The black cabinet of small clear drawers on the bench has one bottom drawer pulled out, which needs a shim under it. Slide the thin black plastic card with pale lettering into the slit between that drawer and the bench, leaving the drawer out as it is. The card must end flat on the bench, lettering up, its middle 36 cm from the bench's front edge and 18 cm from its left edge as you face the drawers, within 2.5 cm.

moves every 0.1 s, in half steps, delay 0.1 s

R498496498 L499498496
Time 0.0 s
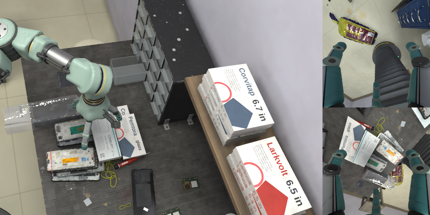C558 R488745374500600500405500470142t500418647i571541647m429541647e427695405 L337740411500600500595500530142t500582647i571459647m429459647e281689369

Rt500508503i497498502m503498502
Rt500537510i482491507m517490507
Rt500569507i462482510m536479510
R499498496t500590489i451476507m546472507
Rt500578476i457479502m542475502
Rt500545479m526485499
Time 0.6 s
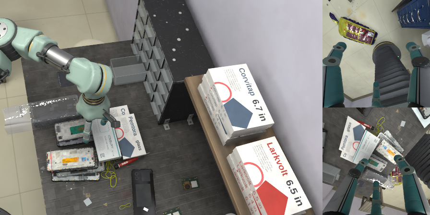C558 R488745375500600500405500470036t500500650i532522657m466519657e427696405 L337740411500600500595500530142t500582647i571459647m429459647e281689369

L498496498
Rt500509493
Rm502499500
R492498511 L497498496
R481502533502498498500
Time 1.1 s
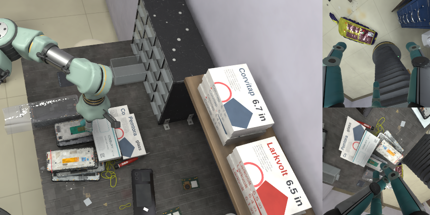C558 R488745374500600500405500470030t500533631i513512655m484509656e427696405 L337740412500600500595500530142t500582647i571459647m429459647e281689369

R465510564502496498500
R452516588501494496500
R445520605
R441524612501494496500
R440528612
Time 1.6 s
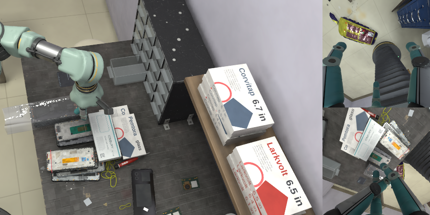C558 R481748390502600500405502467030t500534630i513512655m485508656e412703408 L337740412500600500595500530142t500582647i571459647m429459647e281689369

R440532612504494497500
R440536612504494497500e435576497 Le504500501
R441540610503494495500
R443544607503494495500
R443550607
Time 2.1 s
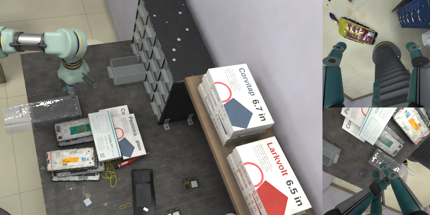C558 R469755413505600501407505464030t500534630i512512655m485508656e399718408 L337740411500600500595500530142t500582647i571459647m429459647e281689369

R445556605504494497500
R446562601504494497500
R447572595503494495500
R450580590503494495500
R455590579501494496500
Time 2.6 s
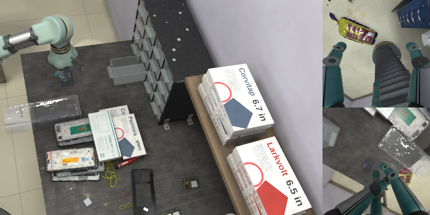C558 R459768435507600503409508460030t500534630i512512655m485508656e395735404 L337740411500600500595500530142t500582647i571459647m429459647e281689369

R460598571504494497500
R469596553504494497500
R479586535
R487560520
hold
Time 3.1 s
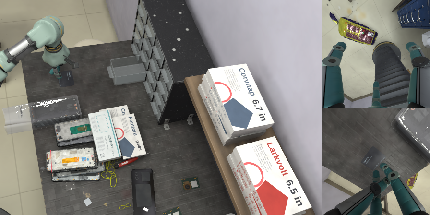C558 R452787448509600504410510457030t500534630i512512655m485508656e399752399 L337740412500600500595500530142t500582647i571459647m429459647e281689369

hold
hold
R500496498
hold
R499498496
R499506496500496500500
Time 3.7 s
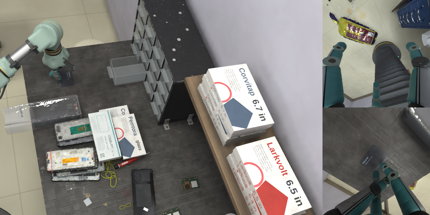C558 R451790449509599504410510457030t500534630i512512655m485508656e399753398 L337740411500600500595500530142t500582647i571459647m429459647e281689369

R499516496500494500500
R499520496
R499518496
R499510496
hold
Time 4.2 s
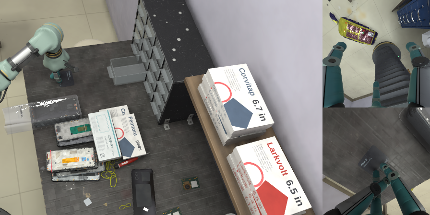C558 R452794449509599505412510454030t500534630i512512655m485508656e400756397 L337740411500600500595500530142t500582647i571459647m429459647e281689369

Rm498501500
hold
hold
R525500504500514500500i501500500m500500499
R552502509500526500500e563500505
R580502511500534500500m501499500
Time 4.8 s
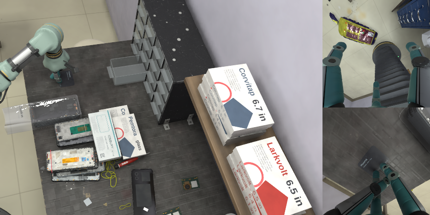C558 R453794449509599504410510457030t500534630i512513655m484508655e403756397 L337740411500600500595500530142t500582647i571459647m429459647e281689369

R594500507502532500500i501500501m501499500
R606500503502524498500i501499501
R611500500501512496500i502499501m500499500
R603500499502502486500i501497500m499500500
R591500499504492473500i499495499m500500501
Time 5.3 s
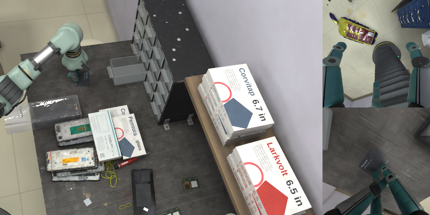C558 R473794451511599502404511473029t500534630i510513655m486508655e422752398 L337740411500600500595500530142t500582647i571459647m429459647e281689369

R579500501507486463500
R573500501508482458500i505500500m499500500
R570502508508480458500i504503501
R567502513508480458500i503503501m498500500
R561502513509480462500m495502501
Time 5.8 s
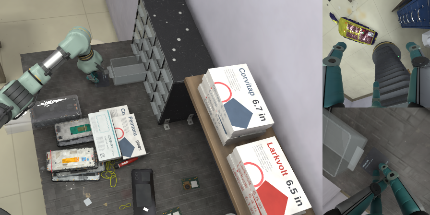C558 R489794452533594509413534465025t500534630i511510655m489506655e425757395 L337740411500600500595500530142t500582647i571459647m429459647e281689369

R550502513509482466500i502503501m495503501
R534500509509488476500i504504501m496503501
R519500503i504505501
hold
Ri504505501
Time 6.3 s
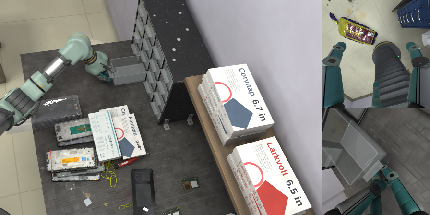C558 R498793455548586517424551459025t500534630i511510655m489506655e426761392 L337740411500600500595500530142t500582647i571459647m429459647e281689369

Ri504505501
hold
Ri504506502
R497492496
R495482497
R478472491i502505501
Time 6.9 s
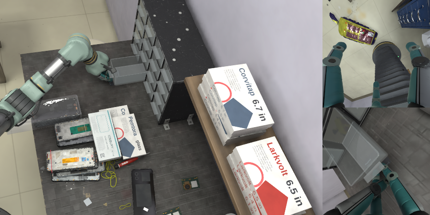C558 R498793455549585517424551459027t500534630i513512656m489506655e426761392 L337740411500600500595500530142t500582647i571459647m429459647e281689369

R455460484
R430442476i499498499
R413424470i499497499
R417414472i499497499e433488514
R432414476
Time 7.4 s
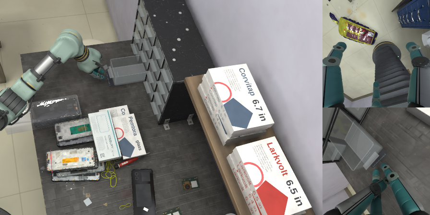C558 R487784451549585518425552459027t500534630i513513655m489506655e414762394 L337740411500600500595500530142t500582647i571459647m429459647e281689369

R457436484
R478462489
hold
R497492496
hold
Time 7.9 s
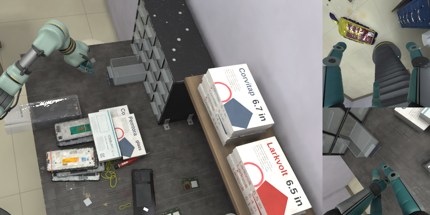C558 R480774449549586517424551459027t500534630i512512655m489506655e409759395 L337740411500600500595500530142t500582647i571459647m429459647e281689369

hold
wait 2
R499494496
R499492494
hold
hold
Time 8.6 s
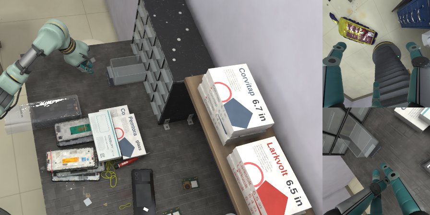C558 R480774449549586517424551459027t500534630i512512655m489506655e409759396 L337740411500600500595500530142t500582647i571459647m429459647e281689369

hold
hold
hold
hold
hold
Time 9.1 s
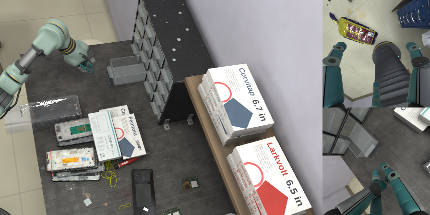C558 R480774449549586517424551459027t500534630i512512655m489506655e409759396 L337740411500600500595500530142t500582647i571459647m429459647e281689369

hold
hold
hold
hold
hold
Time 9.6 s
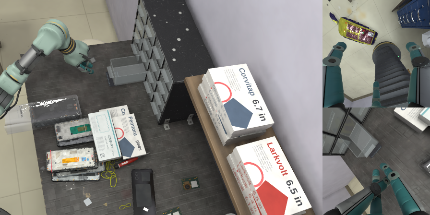C558 R480774449549586517424551459027t500534630i512512655m489506655e409759396 L337740411500600500595500530142t500582647i571459647m429459647e281689369

done
